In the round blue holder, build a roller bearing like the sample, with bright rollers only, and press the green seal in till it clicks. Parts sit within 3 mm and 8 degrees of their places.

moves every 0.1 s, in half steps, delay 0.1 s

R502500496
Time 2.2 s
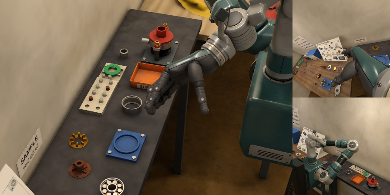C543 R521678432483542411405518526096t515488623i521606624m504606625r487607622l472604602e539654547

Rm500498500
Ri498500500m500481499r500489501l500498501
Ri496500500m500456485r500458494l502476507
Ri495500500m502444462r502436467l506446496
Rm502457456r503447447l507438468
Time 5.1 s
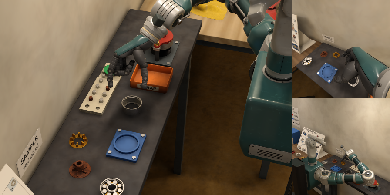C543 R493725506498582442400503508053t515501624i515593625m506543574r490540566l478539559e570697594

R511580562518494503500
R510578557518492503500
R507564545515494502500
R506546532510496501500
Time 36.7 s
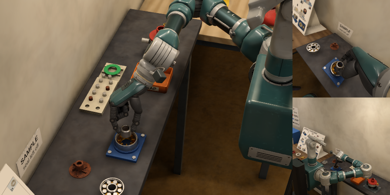C543 R492745482505593464401500486013t515528624i515567625m506545562r490542556l478541551e544702581

hold
hold
R502500496
hold
R503502498
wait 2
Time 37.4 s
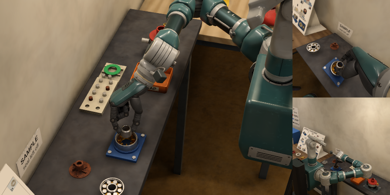C543 R493745482505593464401500486013t515528624i515567625m506545562r490542556l478541551e544702581

R501498497
R500504496
R501516494
R501522494
R502518496
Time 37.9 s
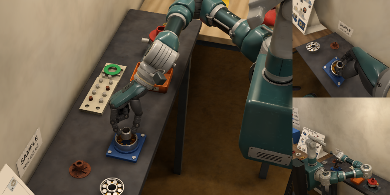C543 R493747482505593464401500486013t515528624i515567625m506545562r490542556l478541551e544703581

R501514497
R502512499
R502510499
hold
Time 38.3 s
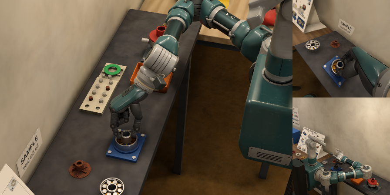C543 R493750482505593464401500486013t515528624i515567625m506545562r490542556l478541551e544705581

R501500497
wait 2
Rt501505499i501494499
Rt499500500i500499500
Rt500499500i500501500
Rt500498500i500502500
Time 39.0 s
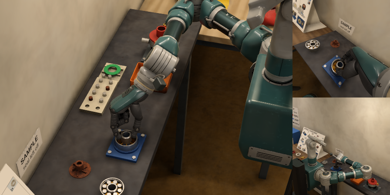C543 R493751482505593464401500486014t515527624i515567626m506545562r490542556l478541551e544706581

Rt500498500i500502500
Rt500498500i500502500
Rt500498500m500499505r500498503l501498502
Rt500498500m500499506r500498506l501498505
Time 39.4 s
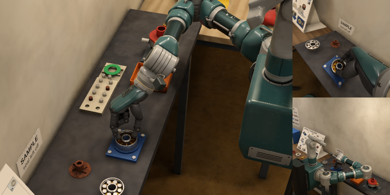C543 R493751482505593464401500486018t515525624i515570626m506545562r490542556l478541551e544706581

Rr500500505l500499504
Rm500500504r500500503l500499503
R501494497r500500502l500500502
R502482496r500500502
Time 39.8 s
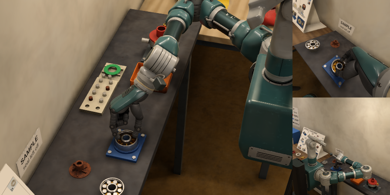C543 R492751482505593464401500486019t514524624i515571626m507544568r490541561l478540555e544706581

R502474496m500500502r500500502l501500502
R503474498m500500502r500500502
R502482499m500500502r500500502l500500502
R501490497m500500502r500500502l500500502
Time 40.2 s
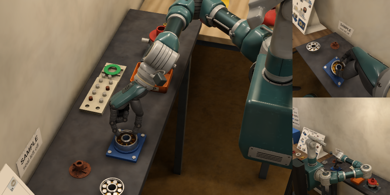C543 R493747482505593464401500486019t514523624i515571626m507544571r490541563l479539557e544703581

hold
Rm500500502
hold
Rt501498500i500502500
Rt500491501i499510501
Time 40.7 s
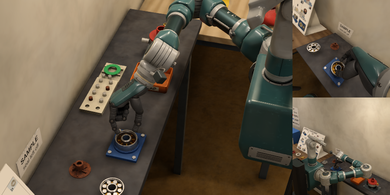C543 R493745482505593464401500487019t514523624i515571626m507544574r490541566l478539559e544703581

Rt500479502i499522501
Rt500471499i500527499
Rt500473498i501525497
hold
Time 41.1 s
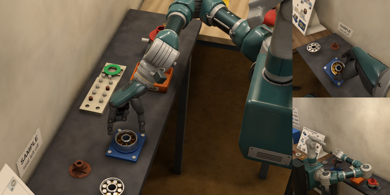C543 R493745482505593464401500486048t514505626i514591627m507544574r490541566l478539559e544703581

hold
hold
hold
hold
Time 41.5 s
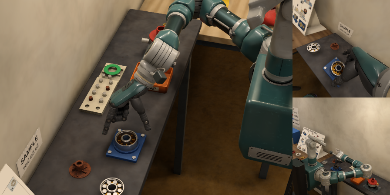C543 R493745482505593464401500486072t515488623i515606624m507544574r490541566l478539559e544703581

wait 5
R497494507t501511502i500489502
R492488517503498501500t501515501i500483500
R484488531506498501500t500515498i500484497
R477494543508496502500t500511493i500488490
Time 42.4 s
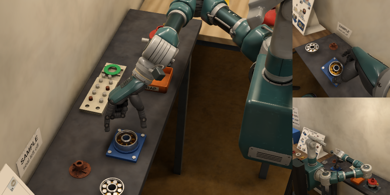C543 R491744484505593465401500486054t515500624i515592625m507544574r490541566l478539559e545702582

R470498557509496504500t500511486i501489483
R468502565510496505500t501511485i501489487
R468508568513494506500t501511488i501490492e533498522
R465510568513494506500t501513494i501490498e528500518
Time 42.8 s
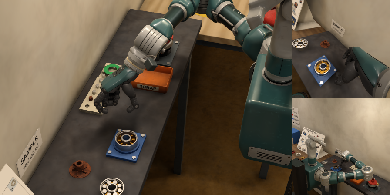C543 R485744498503596471401498483032t516514610i516577608m507544574r490541566l478539559e551702586

R465512568513494506500i502489500e527502516
R466518566513494506500t501510500i501495500
R468520565513496506500i501496500
R470522562512496504500t500500499i501495498m500500499r500500499l500500499
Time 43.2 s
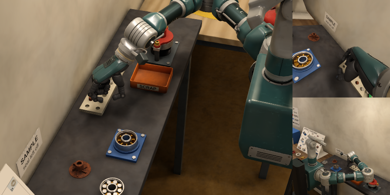C543 R478747511501598480402496478015t517525606i518567608m507544574r490541566l478539559e556702589

R473522555510496505500t500495500i500498500m500500501r500500501l501500500
R477522546508496505500t500500499
R484518531507498503500t500503500r500500501
R490512518
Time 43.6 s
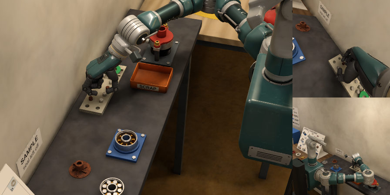C543 R472752525498599487403495475013t517526606i518564608m507544574r490540566l479539559e559704590

R495504508t500506498i501493497m500500498r500500498l500500499
Rt501501500i499500500m499500500r500500499l499500500
Ri499501500l500500501
Rt500498501m500500501r500500501l500500501
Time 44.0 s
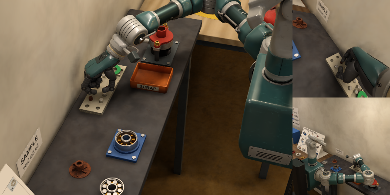C543 R471753527498599488403495475006t517531605i518561606m506544574r490540565l479539559e560705591

R502502496i500502501
R503508493
R504516491
R505522490
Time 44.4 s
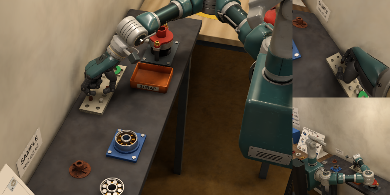C543 R471754526497599489403495475010t517529606i518565608m506544574r490540566l479539560e559705591

R505522492
R504522495
R502522496
R501516497
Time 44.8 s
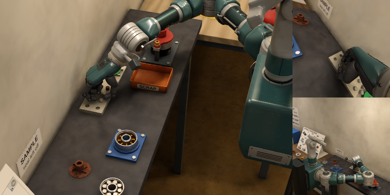C543 R471759525498599488403495475010t517529606i518565608m506544574r490540566l479539560e559707591

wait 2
Rt500502501i500497500
Rt500505501i500495500
Ri500495499
Rt500503500i501494500
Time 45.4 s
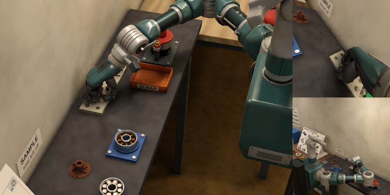C543 R471761525498599488403495475008t517531607i518563608m506544574r490540566l479539560e559708590

Rt500502500i501495500
Rt500499500i501495500
Rt500499499i500499499
Rt500502498i500498498m500500497r500500497l501500498
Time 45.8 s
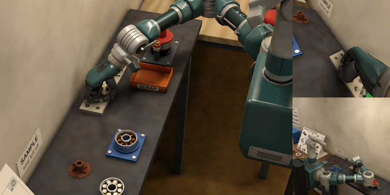C543 R471761525498599488403495475002t517533607i519557609m507544574r490540566l479539560e559708590

Rl501500497
Rt501505498i501496498m500500497r500500497
Rt501503499m500500497r500500497l501500497
Rm500500497r500500497
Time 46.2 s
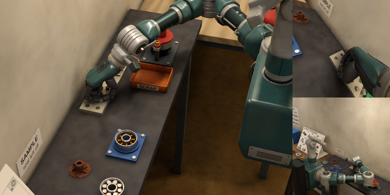C543 R471761525498599488403495475002t517534606i519557607m507544572r490540563l479539557e559708590

Rt500503499m500500497l500500498
Rm500500497r500500497l500500498
R502490499
R502478496m500500497r500501498l500501498
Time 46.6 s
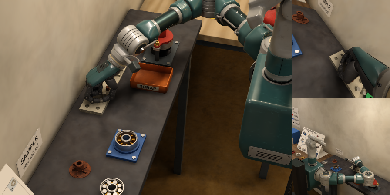C543 R471761525498599488403495475002t518534606i519557607m507544568r490540560l479539555e559708590

R505462492500504500500
R510450482500510500500e495472496
R521450458500522500500r500501499l500501499
R532460435503532501500
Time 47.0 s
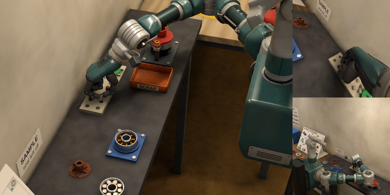C543 R472754524497599488403495478002t517534606i519557607m507544565r490541558l479540553e559705590

R538474421502536499500
R538484419500538500500
R540494418500540500500
R541500419500540500500
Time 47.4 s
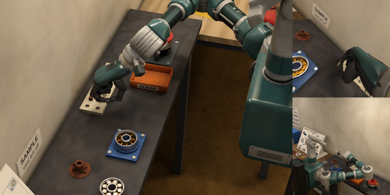C543 R478748511495599489400495499002t517534606i519557607m507544565r490542558l478541552e550700585

R540504418500540500500
R539508420500536500500
R532510435503526501500
R523510454502518499500
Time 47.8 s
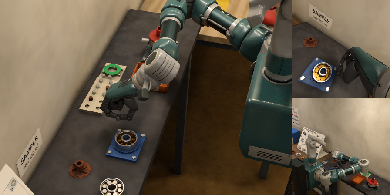C543 R487748492492599491405495530002t517534606i519557607m507544565r490542558l478541552e533697570

R512506478
R505502492
hold
hold
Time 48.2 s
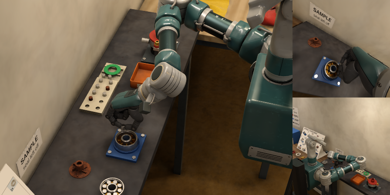C543 R490750487491599492408495538002t517534606i519557607m507544565r490542558l478541552e528697563

R501506494
R500512493
R498516494
R501516497
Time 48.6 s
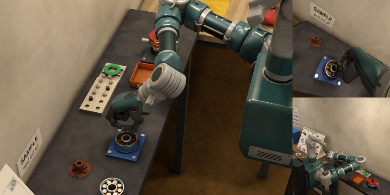C543 R490751486492599492408495538002t517534606i519557607m507544565r490542558l478541552e527698562

R502518499
R502516499t501502499i500497499
R501508497t500501500i500499500
Rt500499500i500501500
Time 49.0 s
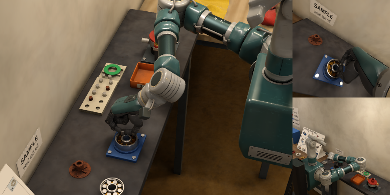C543 R490755486492599492407495538002t518534606i519557608m507544565r490542558l478541552e527700562

Rt500498500
Rt500497500i500502499
Rt500497501i500502500
Rt500495501i499506500m500500501r500500501l500500501
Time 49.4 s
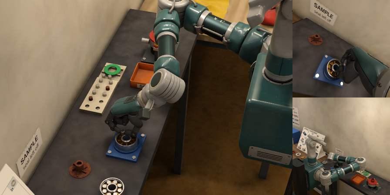C543 R490755486492599492407495538004t517532606i519558608m507544565r490542558l478541552e527700562

Rt500495501m500499505r500499504
Rt500495501m500500506l501498505
Rm500500506
Rt500497501m500500504r500500502l500500503
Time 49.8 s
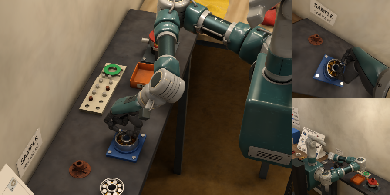C543 R490755486492599492407495538010t517529606i518564608m507543568r490541560l478541553e527700562

Rm500500503r500500502l500500503
Rl500500502
Rt500499501r500500502l500500502
Rr500500502l500500501
Rt500500501
R500490500501502502500r500500502
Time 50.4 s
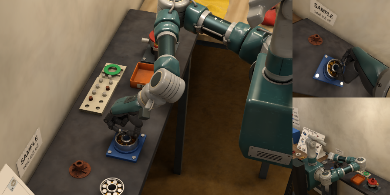C543 R490755486492599492407495538012t518527606i518564608m507544574r490541565l478539559e527700562

R497480507501504502500
R488476529500510500500t500501500
R477480553500516500500t500502499
R469486574500524500500t500502499
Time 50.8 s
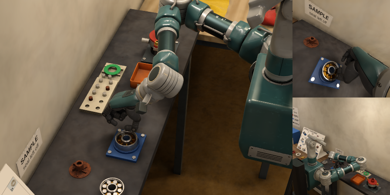C543 R488751491491599493410495542012t517527607i518564608m507544574r490541566l478539559e528698564

R463492587500530500500
R459496592500534500500t500501500
R458500593501536502500
R459504592501536502500
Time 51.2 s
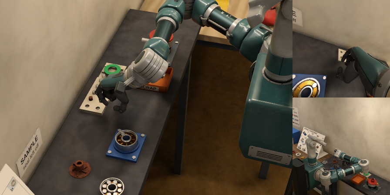C543 R480750510490599494421495561010t518529606i518564608m507544574r490541566l478539559e535698572

R461508591501534502500
R462510586500530500500
R466512576502526499500
R474512557502518499500
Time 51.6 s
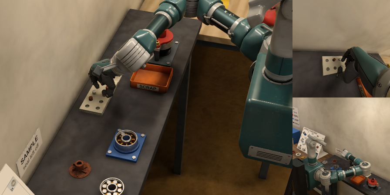C543 R471752529489599497438495578010t517529607i518564608m507544574r490541566l478539559e541700578

R483510537501510502500
R492504517501506502500
hold
hold
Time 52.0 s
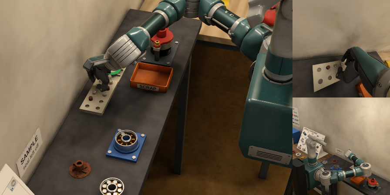C543 R468754537489599498444495582010t517529607i518564608m507544574r490541566l478539559e542701579

hold
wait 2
R498504497
R495510492
R492512491
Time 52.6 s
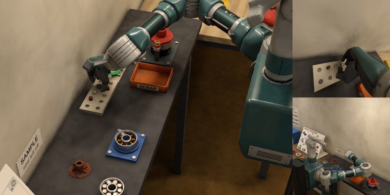C543 R468754536488599498444495582010t517529607i518564608m507544574r490541566l478539559e542701579

R493512493
R496512493
R498514494
R500518496
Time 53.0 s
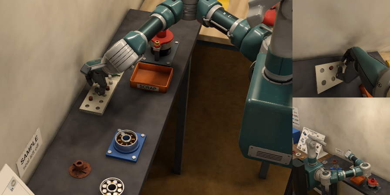C543 R466757535488599498444495582010t517529607i518564608m507544574r490541566l478539559e540702577

R501520497
R502514499
hold
hold
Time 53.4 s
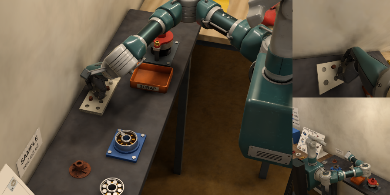C543 R466760535488599498444495582010t517529607i518564608m507544574r490541566l478539559e540704577

Rt500503500i500497500
Rt500505500i500495500
hold
Ri501495500
Rt500502500i501495500
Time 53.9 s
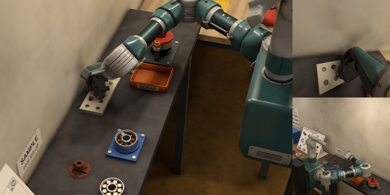C543 R466760535488599498444495582004t518533607i518561608m507544574r490541566l478539559e540704577

Ri501495500
Rt500499499i500499499
Rt500501498i500498498m500500498r500500498l501500498
Rt500502498m500500497r500500497
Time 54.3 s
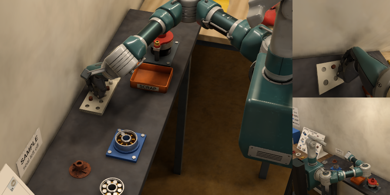C543 R466760535488599498444495582002t517533607i519557608m507544574r490541566l478539559e540704577

Rt501504498i501496498l501500497
Rm500500497r500500497
Rm500500497r500500497l500500498
Rt500503499i500496499m500500497l500500498
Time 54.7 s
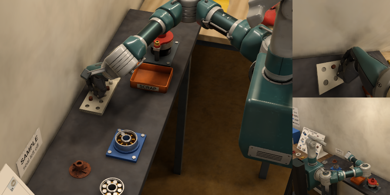C543 R466760535488599498444495582001t518534606i519557607m507544571r491541563l479539557e540704577

R501498497m500500497r499500497l500500498
R501490497m500500497l500501498
R502480496
R503466493500498500500m500501498r500501498l500501498
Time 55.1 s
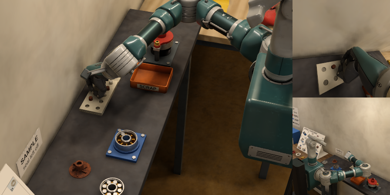C543 R466760535489599498444495582001t518534606i518557608m507544567r490540560l479539555e540704577

R508458486500494500500
R519456462500488500500
R533462436500482500500
R543470415500478500500i501496498r500501499l500501500
